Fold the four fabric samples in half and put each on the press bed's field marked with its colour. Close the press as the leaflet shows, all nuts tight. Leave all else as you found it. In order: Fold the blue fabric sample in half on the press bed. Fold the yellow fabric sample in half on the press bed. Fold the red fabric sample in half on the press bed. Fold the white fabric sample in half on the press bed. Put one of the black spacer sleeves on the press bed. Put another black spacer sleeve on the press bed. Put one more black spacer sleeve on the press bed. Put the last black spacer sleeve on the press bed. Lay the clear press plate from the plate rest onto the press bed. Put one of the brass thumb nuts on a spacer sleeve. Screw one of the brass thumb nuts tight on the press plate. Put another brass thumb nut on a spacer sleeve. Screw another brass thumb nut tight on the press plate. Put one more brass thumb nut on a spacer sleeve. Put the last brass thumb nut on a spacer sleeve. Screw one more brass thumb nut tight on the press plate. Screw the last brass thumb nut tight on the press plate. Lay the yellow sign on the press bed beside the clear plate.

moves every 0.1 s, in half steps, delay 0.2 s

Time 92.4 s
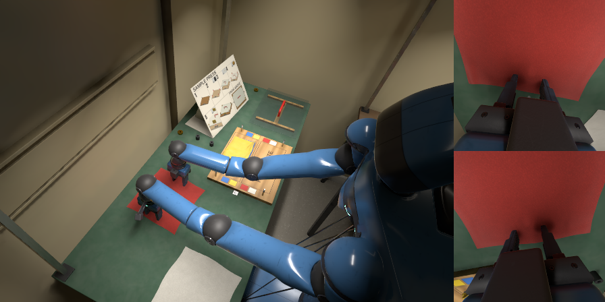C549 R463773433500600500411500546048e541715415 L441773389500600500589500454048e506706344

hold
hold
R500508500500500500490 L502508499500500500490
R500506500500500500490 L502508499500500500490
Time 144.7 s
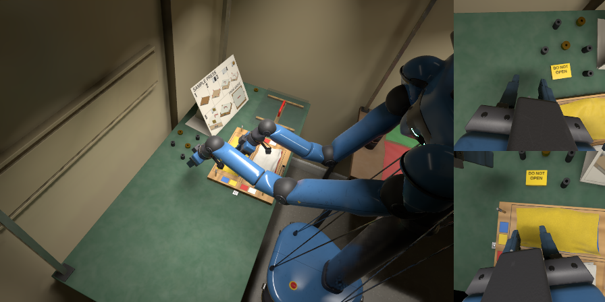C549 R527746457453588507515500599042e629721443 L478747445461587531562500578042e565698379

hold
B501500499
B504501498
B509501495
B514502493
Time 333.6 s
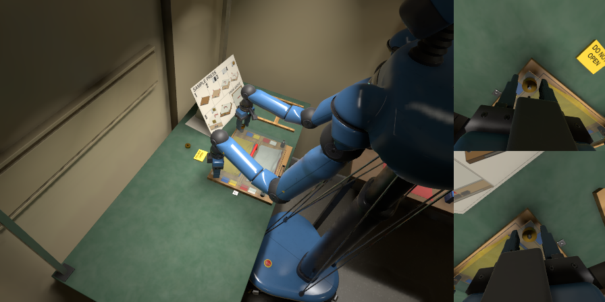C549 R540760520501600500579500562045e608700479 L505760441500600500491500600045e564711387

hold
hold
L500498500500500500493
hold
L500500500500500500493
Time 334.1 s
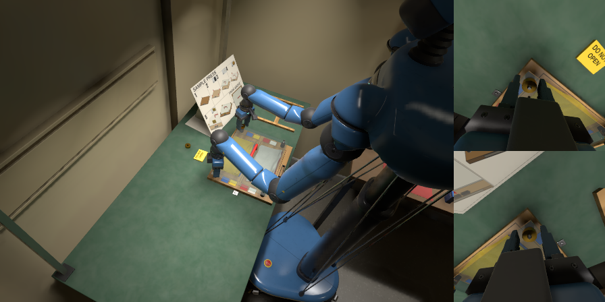C549 R540760520501600500579500562045e608700479 L505760441500600500491500600031e564711387

hold
L502500499500500500493
hold
L502500499500500500493
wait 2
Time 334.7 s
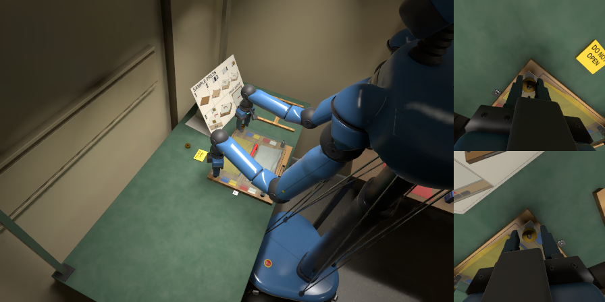C549 R540760520501600500579500562045e608700479 L505760441500600500491500600028e564711387

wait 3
L500498500
hold
hold
L500498500500502500500
L500498500500510500500
L500498500500518500500
L500498500500520500500
L500500500500520500500
L502500499500522500500
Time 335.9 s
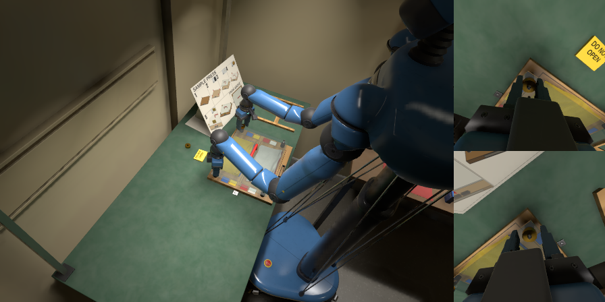C549 R540760520501600500579500562045e608700479 L505760441500600500501500600028e564711388

L502500499500524500500
L502500499500522500500
L502500499500518500500
L500500500500512500500
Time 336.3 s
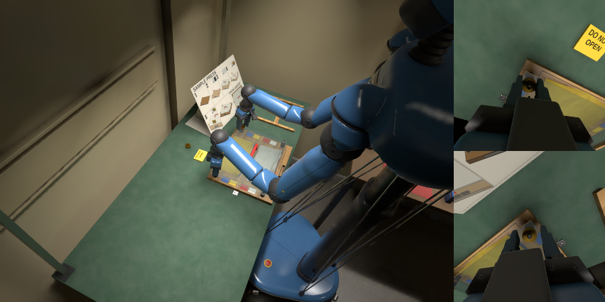C549 R540760520501600500579500562045e608700479 L505760441500600500516500599029e564711387

L500500500500510500500
L500500500500508500500
L500500500500498500500
hold
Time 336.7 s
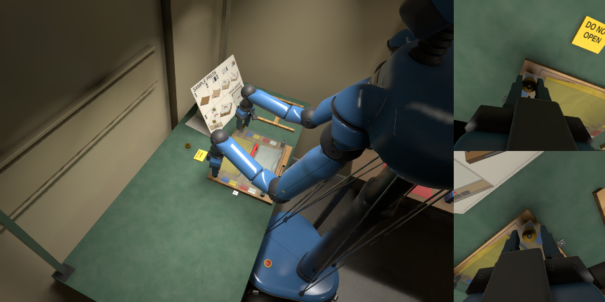C549 R540760520501600500579500562045e608700479 L505760441500600500524500597029e564711388

hold
hold
hold
L500500500500500500517
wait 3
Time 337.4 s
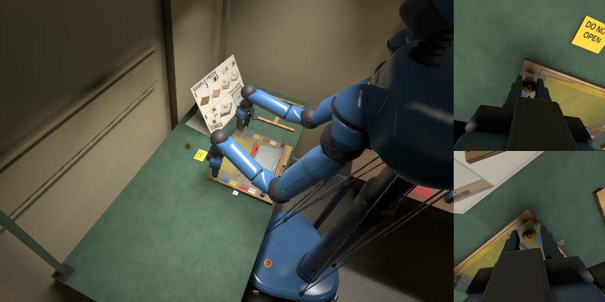C549 R540760520501600500579500562045e608700479 L505760441500600500523500597029e564711388

hold
hold
hold
L500498500500490500500
L502498499500458500500
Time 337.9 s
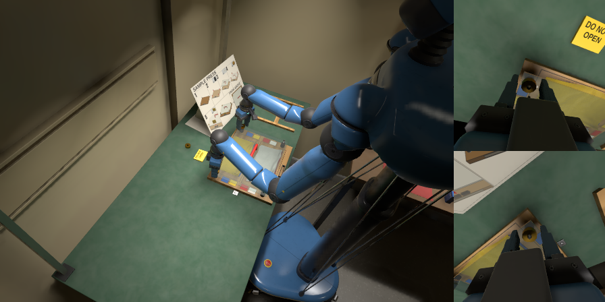C549 R540760520501600500579500562045e608700479 L505760441500600500523500597046e564711388

L502500499500440500500
L502500499500462500500
hold
hold
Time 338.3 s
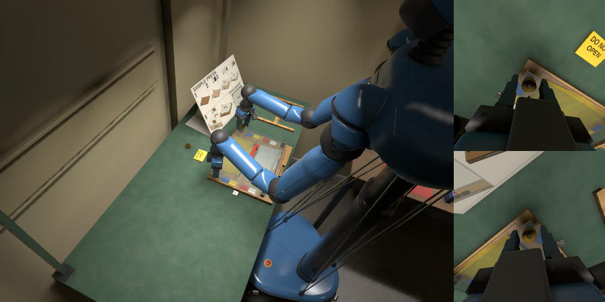C549 R540760520501600500579500562045e608700479 L505760441500600500494500600046e564711387

L500500497
hold
hold
L500500500500500500460
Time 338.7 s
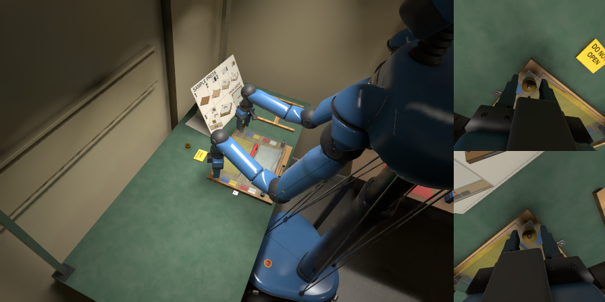C549 R540760520501600500579500562045e608700479 L505760441500600500492500600046e564711387

L500500500500500500460
L500498500500500500460
hold
L500500500500500500469
hold
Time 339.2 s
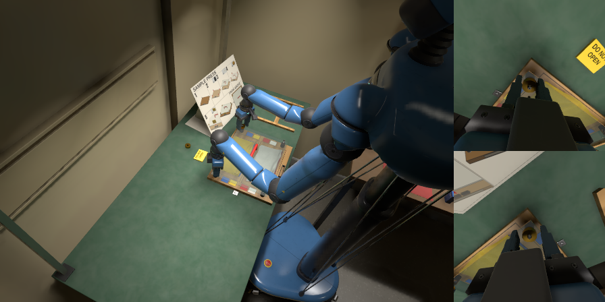C549 R540760520501600500579500562045e608700479 L505760441500600500492500600028e564711387

hold
hold
hold
L502500499
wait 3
L500498500
hold
hold
L500498500500502500500
L500498500500510500500
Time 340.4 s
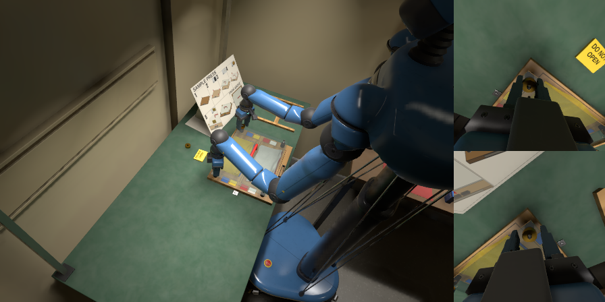C549 R540760520501600500579500562045e608700479 L505760441500600500492500600028e564711387

L502498499500518500500
L502500499500520500500
L502500499500520500500
L500500500500522500500
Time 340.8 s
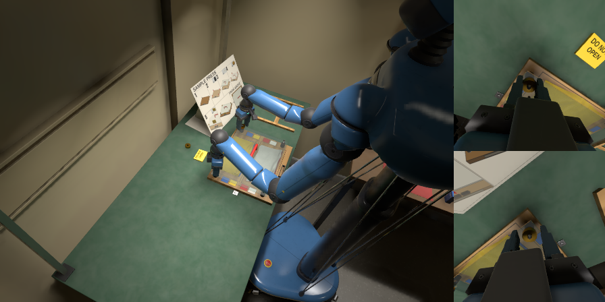C549 R540760520501600500579500562045e608700479 L505760441500600500505500600027e564711387

L500500500500522500500
L500500500500518500500
L502500499500512500500
L502500499500510500500
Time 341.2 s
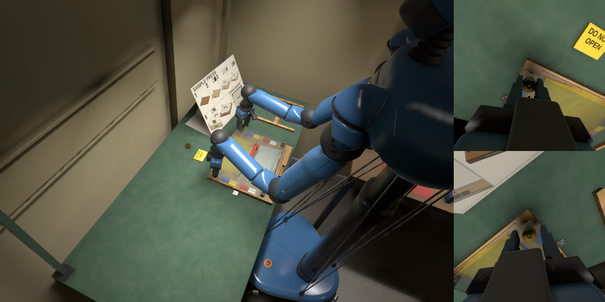C549 R540760520501600500579500562045e608700479 L505760441500600500517500598028e564711387

L500500500500500500500
hold
hold
hold
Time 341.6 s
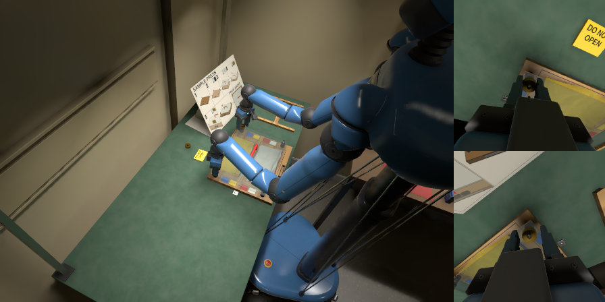C549 R540760520501600500579500562045e608700479 L505760441500600500518500598028e564711387

hold
L500500500500500500518
hold
hold
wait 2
